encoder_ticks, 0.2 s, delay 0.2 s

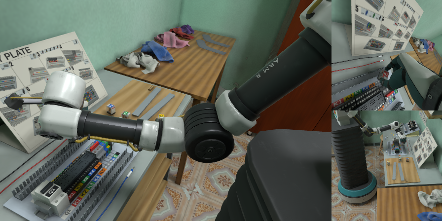R joints 24 5 71 -30 -83 71, 522 -372 883, 0 0 -100, 31 -95 0, 14, tips 15 25 124, 15 63 126, 6 45 62, -10 43 56, -22 41 51. Torso joints 441. Base. Camera 302 112 1322, -9 -81 -57, -99 3 11
2325,2109,2858,1709,1109,2855,14,15,25,124,15,63,126,6,45,62,-10,43,56,-22,41,51,441,0,0,2048

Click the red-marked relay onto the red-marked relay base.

2216,2004,3040,1746,1225,2498,0,16,42,120,18,47,121,6,45,62,-10,43,55,-21,41,52,441,0,0,2048
